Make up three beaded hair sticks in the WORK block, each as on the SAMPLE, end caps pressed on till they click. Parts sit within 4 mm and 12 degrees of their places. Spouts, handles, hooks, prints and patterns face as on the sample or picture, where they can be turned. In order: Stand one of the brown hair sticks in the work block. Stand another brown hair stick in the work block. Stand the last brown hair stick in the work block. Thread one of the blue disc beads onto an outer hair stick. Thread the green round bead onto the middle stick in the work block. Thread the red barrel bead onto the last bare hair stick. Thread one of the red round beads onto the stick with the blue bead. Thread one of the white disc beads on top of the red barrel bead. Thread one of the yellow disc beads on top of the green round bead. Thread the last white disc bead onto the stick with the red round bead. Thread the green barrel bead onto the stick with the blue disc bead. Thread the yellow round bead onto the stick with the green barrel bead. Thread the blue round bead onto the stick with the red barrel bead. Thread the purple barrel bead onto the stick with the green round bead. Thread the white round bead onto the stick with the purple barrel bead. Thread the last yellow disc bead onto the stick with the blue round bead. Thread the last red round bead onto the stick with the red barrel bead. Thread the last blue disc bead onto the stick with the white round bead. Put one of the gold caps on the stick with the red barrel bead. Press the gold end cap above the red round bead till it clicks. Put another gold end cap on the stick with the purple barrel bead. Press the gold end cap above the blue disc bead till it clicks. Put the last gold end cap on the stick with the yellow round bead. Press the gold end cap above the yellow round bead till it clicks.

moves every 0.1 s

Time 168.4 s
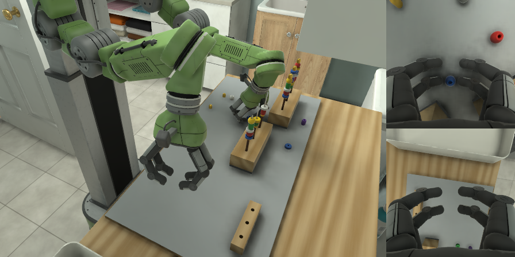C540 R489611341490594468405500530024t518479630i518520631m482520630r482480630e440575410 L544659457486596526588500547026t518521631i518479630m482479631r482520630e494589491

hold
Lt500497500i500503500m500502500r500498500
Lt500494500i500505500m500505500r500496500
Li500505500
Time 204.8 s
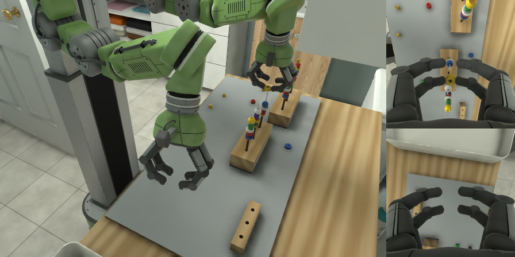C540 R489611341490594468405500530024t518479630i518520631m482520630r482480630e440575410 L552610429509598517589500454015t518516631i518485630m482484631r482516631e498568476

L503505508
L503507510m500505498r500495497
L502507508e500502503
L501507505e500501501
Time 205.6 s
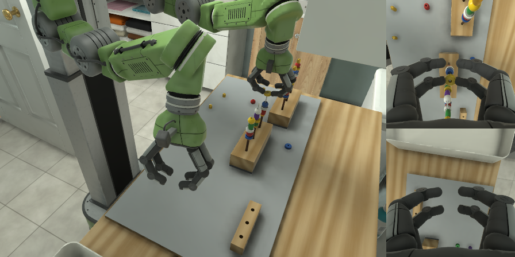C540 R489611341490594468405500530024t518479630i518520631m482520630r482480630e440575410 L553617432509598517589500454015t518516631i518485630m482484631r482516630e497572478

L498517501t500501500i500499500r500496499
L498513502t500505500i500494500m500500498r500502499
Lm500499498r500503499
Li500496500m500498498r500503499
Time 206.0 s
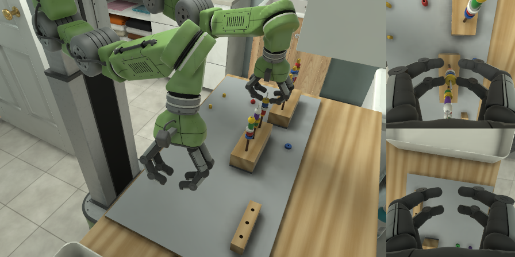C540 R489611341490594468405500530024t518479630i518520631m482520630r482480630e440575410 L553622432509598517589500454021t518519631i518482630m482483630r482517630e497575479

L500499501m500498499
Lm500497501r500502501
hold
hold
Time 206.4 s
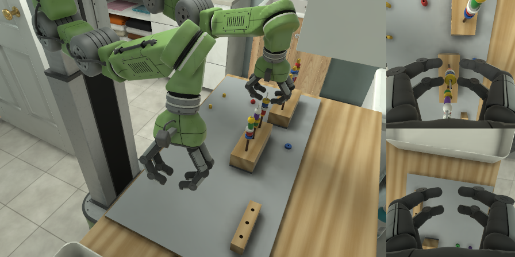C540 R489611341490594468405500530024t518479630i518520631m482520630r482480630e440575410 L553622432509598517589500454026t518521631i518479631m482480630r482520630e497575479

Lm500499501
hold
L499498502
hold
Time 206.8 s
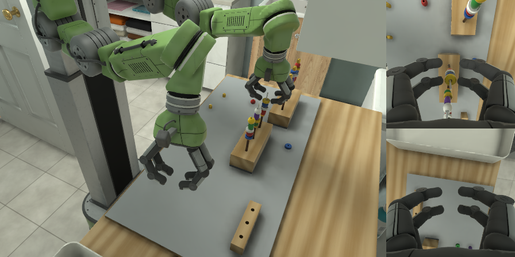C540 R489611341490594468405500530024t518479630i518520631m482520630r482480630e440575410 L553622432509598517589500454026t518521631i518479631m482479630r482520630e497575479

hold
L499498501
L499490501
L499483503
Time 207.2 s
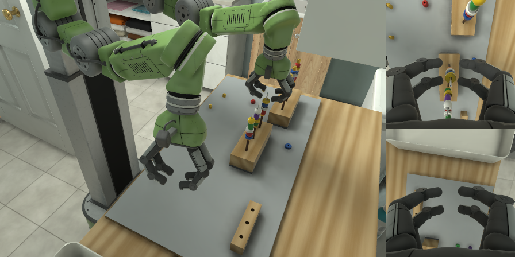C540 R489611341490594468405500530024t518479630i518520631m482520630r482480630e440575410 L553619432509598517589500454026t518521631i518479631m482479631r482520630e497574479

L495487514501499500500
L491496526501498500500
L489508535502497499500
L488518540502496499500
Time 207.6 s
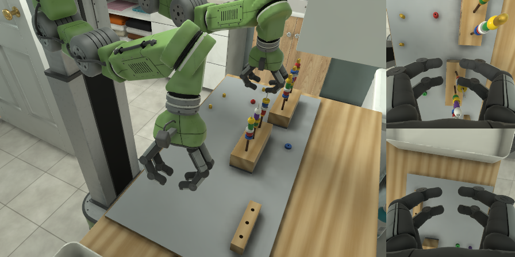C540 R489611341490594468405500530024t518479630i518520631m482520630r482480630e440575410 L549620444510598519590499457026t518521631i518479631m482479631r482520630e493575485

L489525543502495499500
L492527542503495500500
L497528541503495500500
L501528540503495499500
